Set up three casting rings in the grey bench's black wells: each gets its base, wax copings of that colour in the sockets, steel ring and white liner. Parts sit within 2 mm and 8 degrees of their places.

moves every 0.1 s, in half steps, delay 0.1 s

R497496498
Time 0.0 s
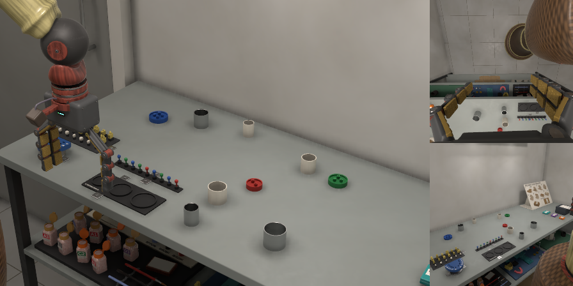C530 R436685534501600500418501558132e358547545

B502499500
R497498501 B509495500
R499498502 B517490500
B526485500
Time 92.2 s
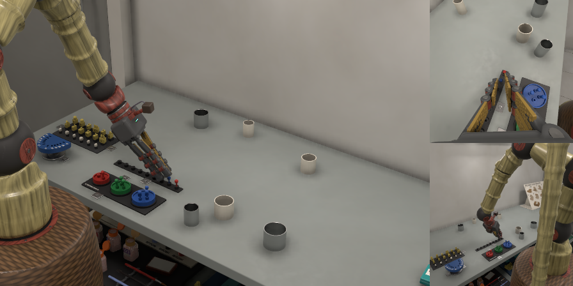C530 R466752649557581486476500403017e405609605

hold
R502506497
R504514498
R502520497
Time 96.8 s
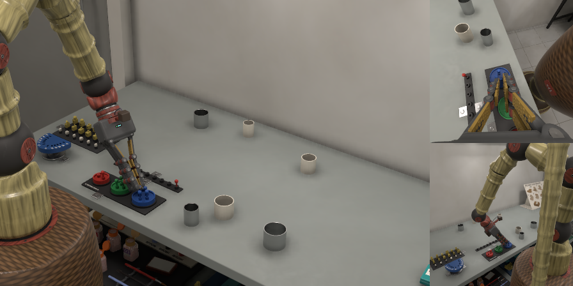C530 R450753634537581455423500436008e404610610

R499498497500500500500
hold
hold
hold
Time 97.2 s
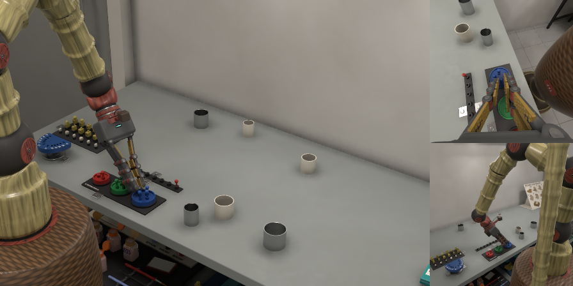C530 R449753634538581455423500436013e404610610

hold
hold
hold
hold
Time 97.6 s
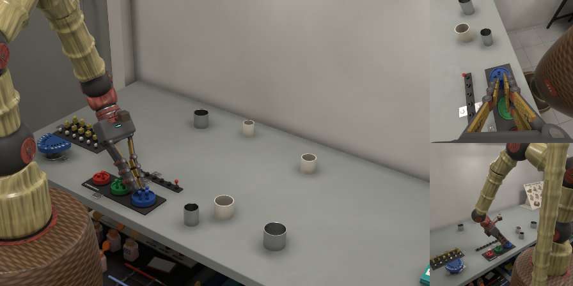C530 R449753634538581455423500436013e404610610

hold
hold
hold
hold
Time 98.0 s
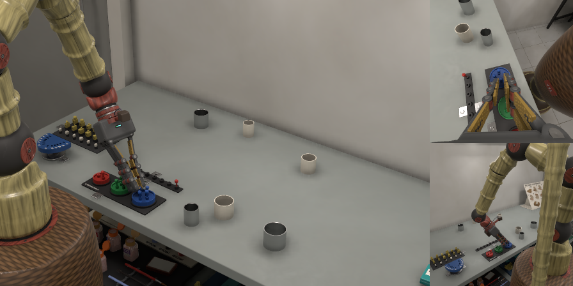C530 R449753634538581455423500436013e404610610

R501474498
R503454499503500502504
R519448507513502510500
R537460513523504520500
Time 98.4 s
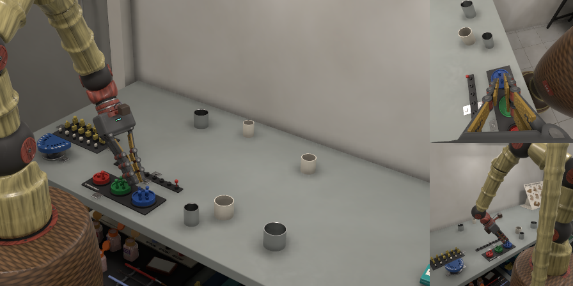C530 R450747635537582456423500436013e403607607

R554476523530506525500
R561492527531506526500
R564500529531506523500
R563504528531504523500
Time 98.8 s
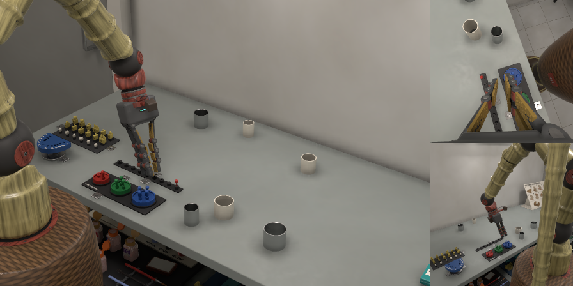C530 R461743640519594473421499439017e408602599

R556514527532504521500
R549524522532504521500
R534530513526504515500
R516528505517502510500
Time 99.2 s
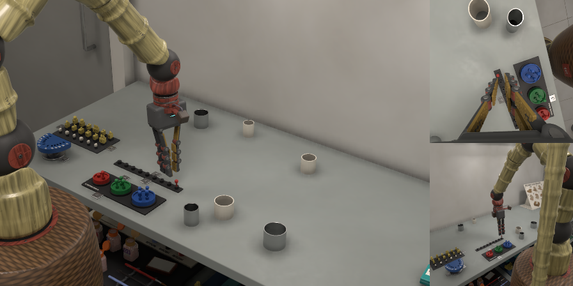C530 R474748646502600496418499442017e420603598

R501516498509500505500
R497504498
hold
hold
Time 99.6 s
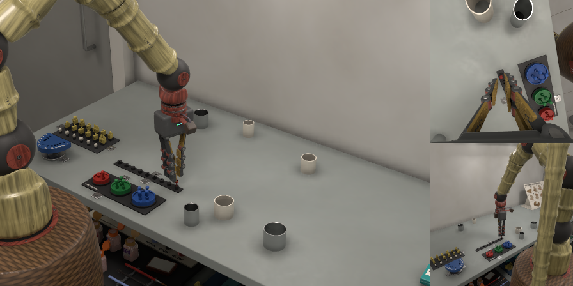C530 R474751646500600500418500442017e422604598

Re497506498
hold
hold
hold
